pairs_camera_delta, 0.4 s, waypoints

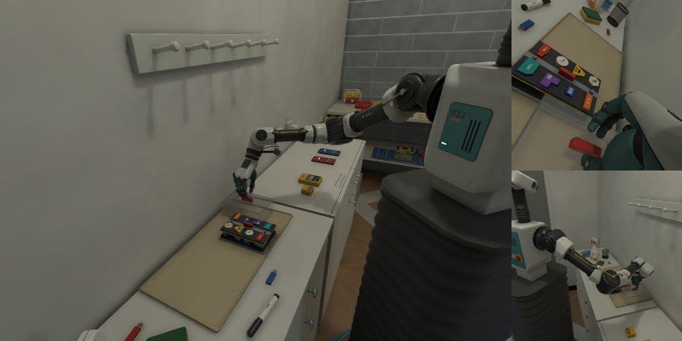R -33 90 1065, 2 89 45, -58 38 -72, 27, tips 15 25 124, 24 68 125, 7 68 125, -10 40 66, -22 39 59. Base. Camera 1487, -3 -89 -45

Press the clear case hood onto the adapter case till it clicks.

position x=-5 y=+1 z=+2 rotation rx=-0.2 ry=-7.2 rz=-3.7 grip=-1 thumb thumb_x=+0 thumb_y=+0 thumb_z=+0 index index_x=+0 index_y=+0 index_z=+0 middle middle_x=+0 middle_y=+0 middle_z=+0 ring ring_x=+0 ring_y=+0 ring_z=+0 little little_x=+0 little_y=+0 little_z=+0 | base forward=+0 left=+0 turn_left=+0.0
